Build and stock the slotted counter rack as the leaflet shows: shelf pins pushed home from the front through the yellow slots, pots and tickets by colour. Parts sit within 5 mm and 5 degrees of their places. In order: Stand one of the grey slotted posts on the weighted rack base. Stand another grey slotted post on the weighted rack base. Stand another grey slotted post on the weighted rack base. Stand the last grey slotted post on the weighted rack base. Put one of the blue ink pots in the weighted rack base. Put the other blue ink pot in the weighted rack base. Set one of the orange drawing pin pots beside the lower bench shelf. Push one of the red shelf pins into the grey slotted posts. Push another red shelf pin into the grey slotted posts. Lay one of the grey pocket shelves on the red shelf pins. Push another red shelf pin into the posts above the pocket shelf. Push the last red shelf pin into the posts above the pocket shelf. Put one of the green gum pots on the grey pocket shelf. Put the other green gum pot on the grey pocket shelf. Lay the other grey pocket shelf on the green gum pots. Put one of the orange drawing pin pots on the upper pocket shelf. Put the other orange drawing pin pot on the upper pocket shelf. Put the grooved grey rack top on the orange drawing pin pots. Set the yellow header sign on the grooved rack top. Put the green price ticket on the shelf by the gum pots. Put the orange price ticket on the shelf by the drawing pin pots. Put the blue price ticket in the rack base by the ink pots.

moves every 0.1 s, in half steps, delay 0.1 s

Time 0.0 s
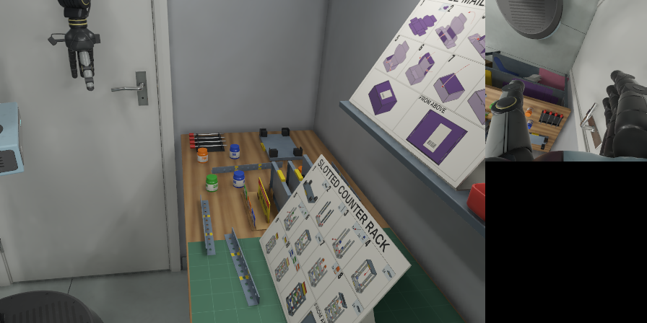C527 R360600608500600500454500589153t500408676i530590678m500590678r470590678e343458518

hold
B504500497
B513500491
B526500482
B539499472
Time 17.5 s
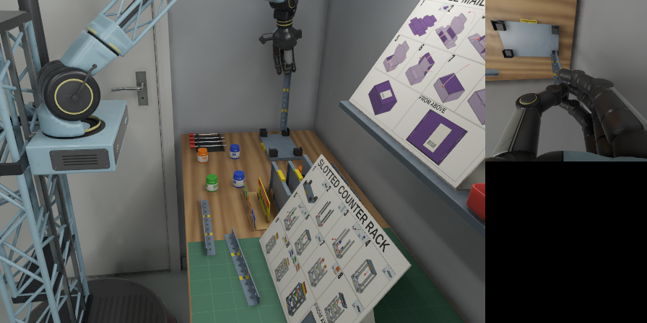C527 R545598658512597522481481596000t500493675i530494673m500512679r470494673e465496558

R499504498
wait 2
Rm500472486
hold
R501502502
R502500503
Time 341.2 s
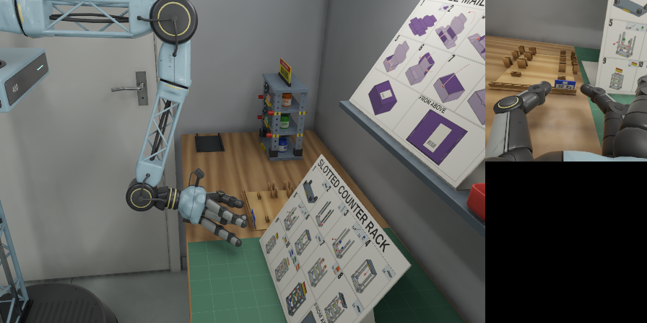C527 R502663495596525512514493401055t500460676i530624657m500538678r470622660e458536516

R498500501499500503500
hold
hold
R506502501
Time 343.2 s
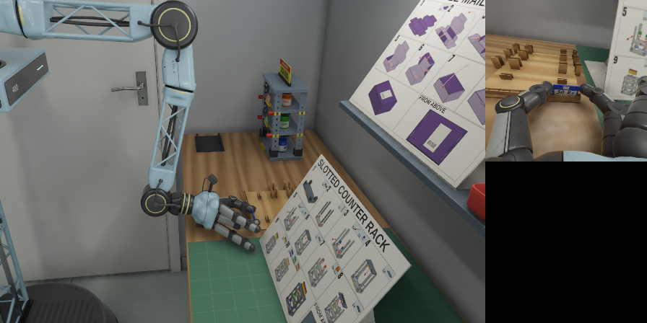C527 R511668497596525512514493401048t500463676i530624657m500535678r470621660e457539517

Ri500498502r500502498
Ri500497503
hold
Ri500498502
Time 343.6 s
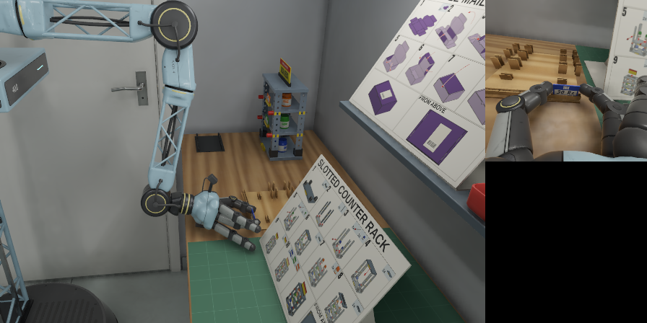C527 R511668497596525512514493401048t500463676i530623659m500534678r470619662e457539517

hold
hold
R500494500i500501499r500503498
R499488498
R492476498
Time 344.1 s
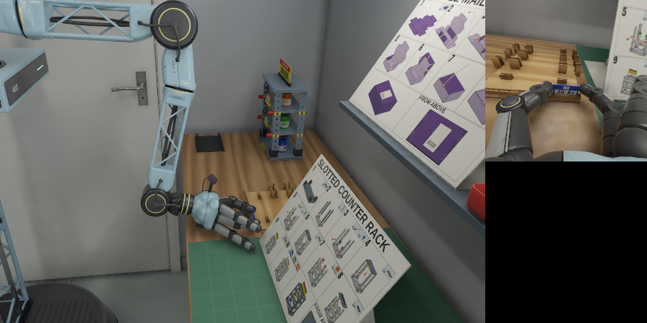C527 R511667497596525512514493401048t500463676i530622660m500534678r470620661e457538517

R486468500i500499501
R478464510r500499500
R474468525
R475476556502500499500i500500499r500499501e492478534
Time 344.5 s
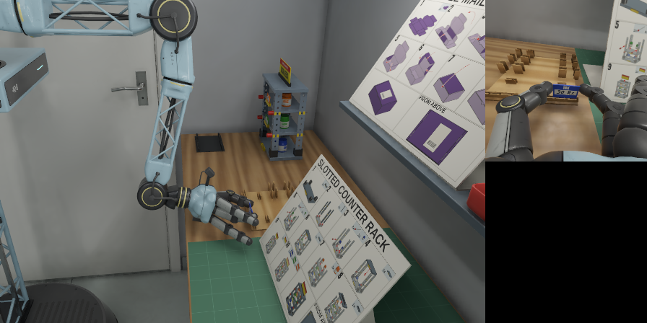C527 R508662497596525512514493401048t500463676i530622660m500534678r470621660e457533517

R485482588e487480552
R495490622502500499500e483478564
R504496638e479482572
R508498644503500501500e478482571
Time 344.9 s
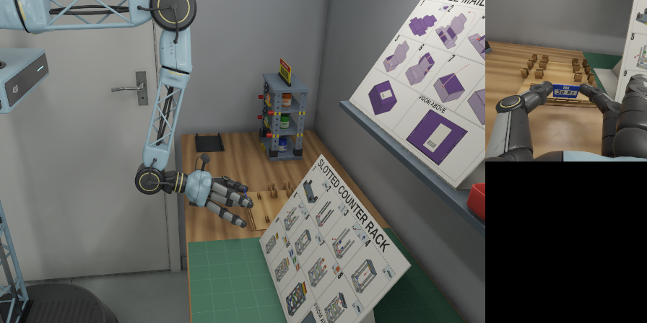C527 R504658517596524512514494401048t500463676i530617664m500534678r470621661e454527530

R509502646e475488570
R509500641503500501500e477488562
R507502635503500501500e475494560
R508502637e474498561
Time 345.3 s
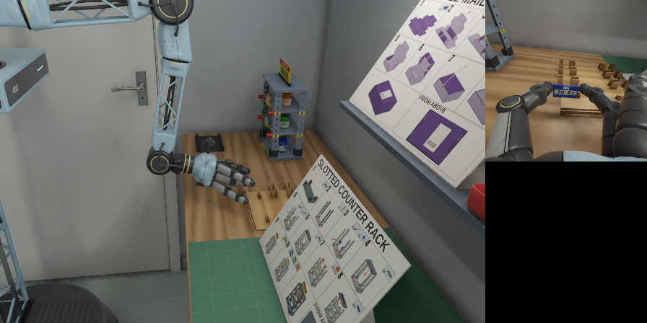C527 R506658543596524512514495401048t500463676i530617664m500534678r470620661e450526541

R509508641503500501500e473504560
R508510647504500502500e471512561
R507514645e470516559
R508514647e467520561
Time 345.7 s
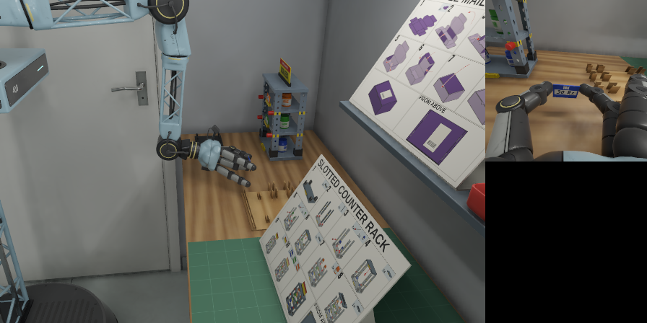C527 R508659572596525512513497401048t500463676i530617664m500534678r470620661e445527553

R508518644501500502500
R508516640
R508516633504500502500
R508514625
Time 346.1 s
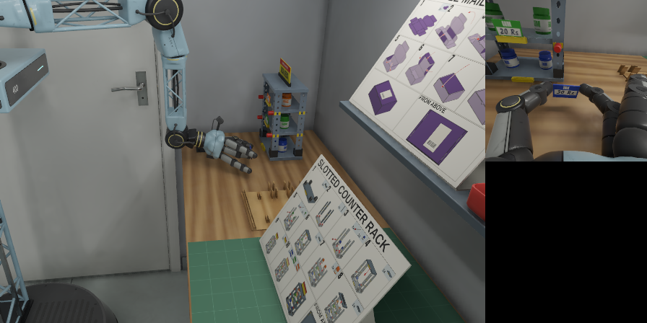C527 R509663604596525512512498401048t500463676i530617664m500534678r470620661e437535567

R506514612
R503510583501498502500
R502506552
R503500522
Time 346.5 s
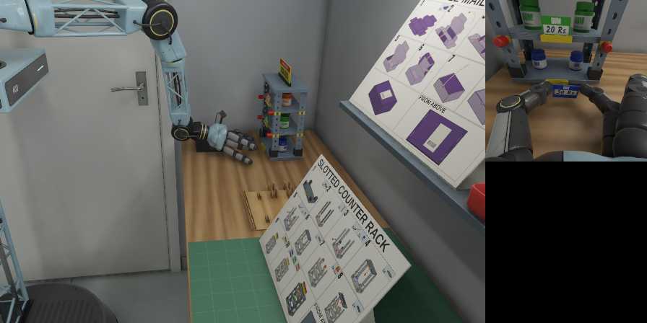C527 R510666624596526511512500401048t500463676i530617664m500534678r470620661e432541572

R502500506
hold
hold
R507496500
